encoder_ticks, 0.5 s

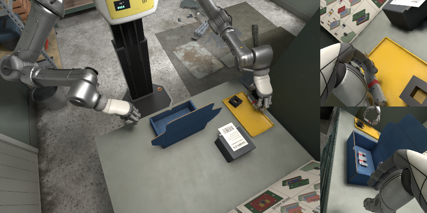R joints 16 56 -34 127 60 -53 -10, 520 -204 132, 11 10 -99, 46 87 14, 24, tips 15 30 134, 25 70 135, 7 71 135, -11 71 131. L joints 19 38 -17 93 30 -63 11, 669 399 63, 2 8 -100, -98 18 0, 69, tips 12 -12 134, 25 -87 135, 6 -106 135, -11 -92 131. Torso joints 879. Base. Camera 876 -201 766, -47 19 -86, 43 90 -3
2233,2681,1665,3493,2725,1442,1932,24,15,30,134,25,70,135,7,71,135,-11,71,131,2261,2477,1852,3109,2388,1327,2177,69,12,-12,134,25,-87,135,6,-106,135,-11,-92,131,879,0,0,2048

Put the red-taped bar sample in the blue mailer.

2233,2681,1665,3491,2726,1442,1931,24,15,30,134,24,70,135,7,71,135,-11,71,131,2219,2440,1837,3312,2293,1168,2317,59,9,-28,132,24,-87,136,7,-86,134,-11,-92,131,879,0,0,2048
